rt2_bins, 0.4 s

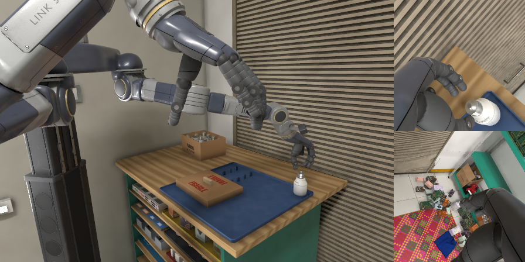R 482 -345 435, 0 0 -100, 100 0 0, 96, tips 15 -12 123, 21 106 124, 4 106 125, -13 107 122, -28 104 102. L 713 271 127, 0 0 -100, -83 -56 0, 38, tips 15 -20 124, 24 -73 126, 6 -73 125, -10 -40 66, -22 -39 59. Base. Camera 539 -701 510, -22 94 -25, 98 21 -4

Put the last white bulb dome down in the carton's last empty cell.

0 128 128 128 128 128 128 0 128 128 128 128 128 128 128 128 128 128 128 128 128 128 128 128 128 104 128 128 128 153 128 128 128 128 128 128 128 128 128 128 128 128 128 128 128 128 128 128
